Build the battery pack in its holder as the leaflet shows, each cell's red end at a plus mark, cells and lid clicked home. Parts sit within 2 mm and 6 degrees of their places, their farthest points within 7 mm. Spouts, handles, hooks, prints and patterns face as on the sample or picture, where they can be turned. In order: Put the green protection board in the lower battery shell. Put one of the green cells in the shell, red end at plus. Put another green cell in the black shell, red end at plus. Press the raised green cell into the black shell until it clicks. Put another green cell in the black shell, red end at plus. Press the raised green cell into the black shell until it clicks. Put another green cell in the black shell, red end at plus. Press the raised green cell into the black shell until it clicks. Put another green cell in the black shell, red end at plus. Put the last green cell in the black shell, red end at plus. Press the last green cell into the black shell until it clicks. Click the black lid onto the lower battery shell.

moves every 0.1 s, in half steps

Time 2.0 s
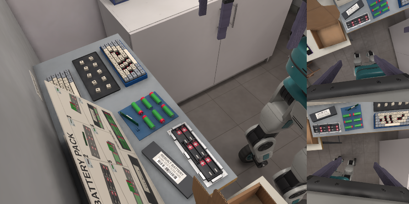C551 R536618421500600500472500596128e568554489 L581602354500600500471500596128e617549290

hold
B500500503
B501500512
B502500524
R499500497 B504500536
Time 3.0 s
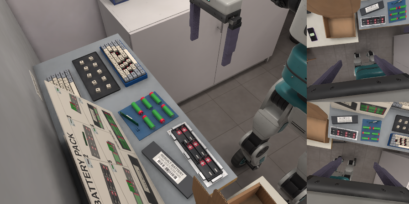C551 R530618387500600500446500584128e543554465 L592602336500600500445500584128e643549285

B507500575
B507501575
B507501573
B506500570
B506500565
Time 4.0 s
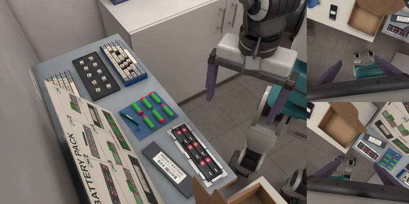C551 R540618337500600500415500553128e518553409 L618602317500600500415500552128e688549293

R498500503 L499500502
R498500503
hold
hold
R496500502500504500500
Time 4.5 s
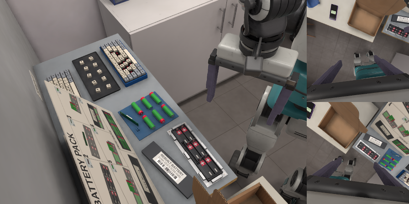C551 R540618337500600500415500553128e518554409 L618602317500600500415500552128e688549294

R484502507500510500500
R464506518500522500500
R446514529500534500460
R436526535500540500460
R430538538500544500460
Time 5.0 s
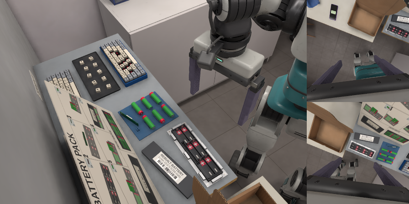C551 R527622344500600499433501575122e515558417 L618602317500600500415500552128e688549294

R427546539500548500500
R427548539502548501460e479544544
R427548539502546501460e481546540
R427548539501546503460e486544540
R427546539501548503476e490544538
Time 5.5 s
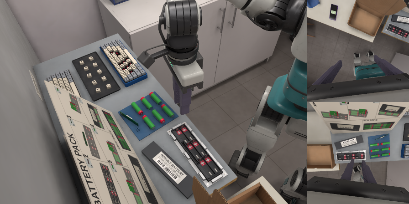C551 R507636355500600499474501596026e510570429 L618602317500600500415500552128e688549294

R429548540502548501500
R427548539502546501500
R427548539499546502500
R427548539499546502500
R427548539502546501500
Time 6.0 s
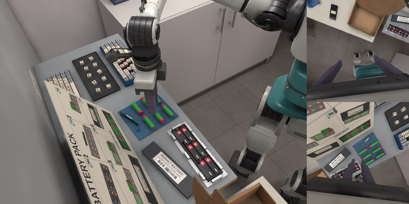C551 R486649366500600499519501598026e508582438 L618602317500600500415500552128e688549294

R427548539502548501500
R429548540502546501500
R430548538501544503500
R436546535499542502500
R454544524499530502500
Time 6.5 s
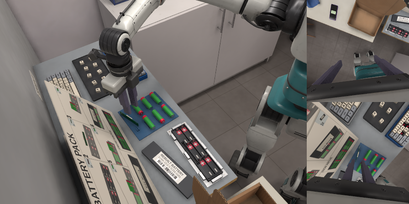C551 R468662376501600500558500582026e507588440 L618602317500600500415500552128e688549294

R471538514502518501500
R487526506
R497512501
R501504498499500502500
hold
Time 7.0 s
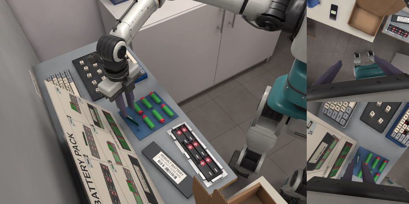C551 R465667378500600500562500578026e507589439 L618602317500600500415500552128e688549294

R500500500
hold
R500502500
R499506502500502500500
R496516502500504500500
R497532501
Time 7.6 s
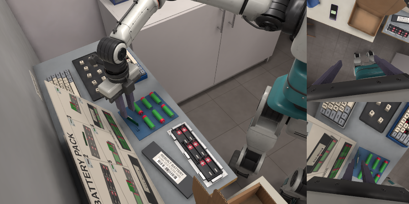C551 R465670378500600500564500577026e507589439 L618602317500600500415500552128e688549294

R498542499
R500534500
R500520500498500499474
R500510500
hold
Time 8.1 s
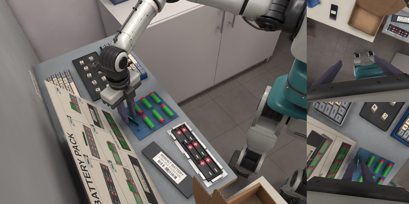C551 R465677378500600500564500577026e506590438 L618602317500600500415500552128e688549294

hold
hold
hold
R500498500
R500494500
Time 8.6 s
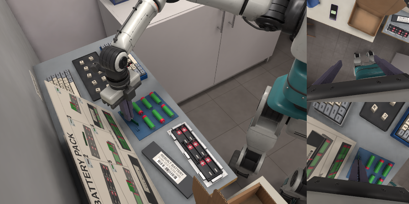C551 R465677378500600500564500577003e506590438 L618602317500600500415500552128e688549294

R500486500
R503470499500496500500
R507458495500490500500
R521464484500468500500
R536478474500444500500e500498500
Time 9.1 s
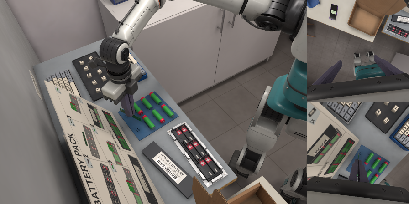C551 R468668375500600499549501587003e507589439 L618602317500600500415500552128e688549294

R548488465498424499500e500500500
R557498461498414499500
R558500460498410499500
R559500458496408500500
R559500458496408500500
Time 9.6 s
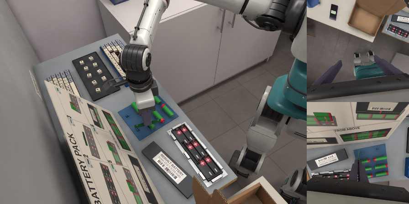C551 R483668364501600498467503594003e506587437 L618602317500600500415500552128e688549294

R558500460497408501500
R556500459496408500500
R556500459496408500500
R558500460496408502500e495488472
R559500458495408501500e496490467
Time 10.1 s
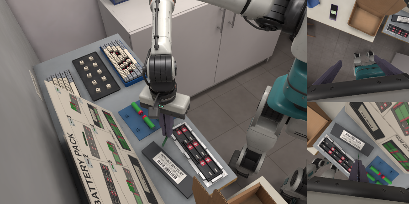C551 R500668353502600496406503533003e505582429 L618602317500600500415500552128e688548294

R556502459495408501500e497488466
R556504459495410501500e498488464
R554508462495416501500
R547510467496426502500
R529510478496450502500
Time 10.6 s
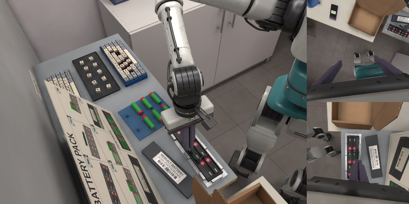C551 R514670342503600495410501457003e505578418 L618602317500600500415500552128e688549294

R516506488497474501500
R506502497498490499500
hold
hold
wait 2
R498502499
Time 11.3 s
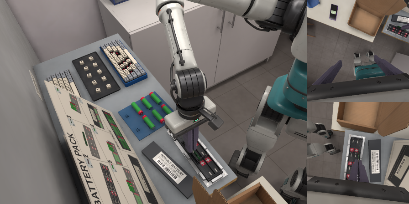C551 R515670342504600494413500451003e505578416 L618602317500600500415500552128e688549294

R498504499
R498508499
R500510500
R500512500499500502500
R500512500
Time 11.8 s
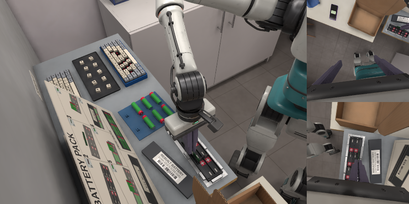C551 R515673341503600494413500451003e504579415 L618602317500600500415500552128e688549294

R500510500
R497508501
R496506502
R497502505
R498504503503500502500
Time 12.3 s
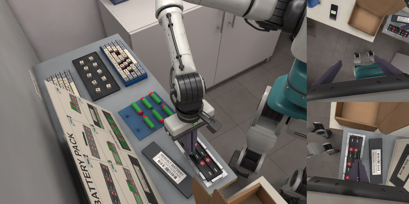C551 R514674342503600493413500451003e504579416 L618602317500600500415500552128e688549294

R500508500507500504500
R500510500509500505500
R500508500507500504500
R500504500505500503500
hold
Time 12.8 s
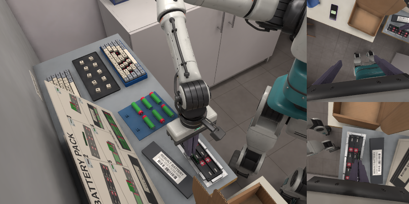C551 R514676342500600500413500451003e505577410 L618602317500600500415500552128e688549294

hold
R499500502500500500523
hold
hold
hold
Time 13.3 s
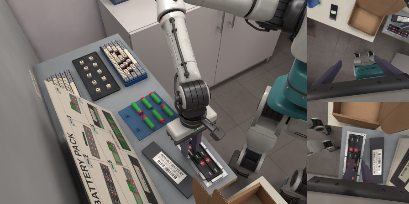C551 R514676342500600500413500451026e505577410 L618602317500600500415500552128e688549294

hold
R501496498
R500490500
R495478504
R490468510500500500504
R471474527500498500500
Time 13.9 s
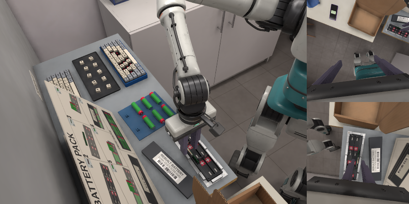C551 R513672343500600500413500451026e505576412 L618602317500600500415500552128e688549294

R451486545500496500500
R435494560500494500500
R429498567500494500500
R428500569501496498500
R428502569502494501500
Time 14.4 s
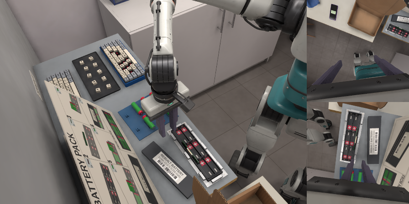C551 R496670359501600499415500447030e505585432 L618602317500600500415500552128e688549294

R431504564502494501500
R439506557502496501500
R455506541
R475502523
R490500510502498501500
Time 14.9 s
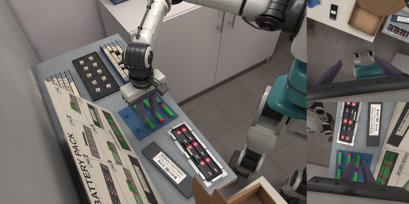C551 R482671372501600500417500444030e507595443 L618602317500600500415500552128e688549294

hold
hold
R498506499
R498514499
R500524500
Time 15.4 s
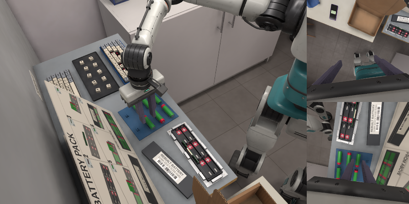C551 R482672373500600500418500443030e507595443 L618602317500600500415500552128e688549294

R500532500
R500528500
R501518498
hold
R500502500
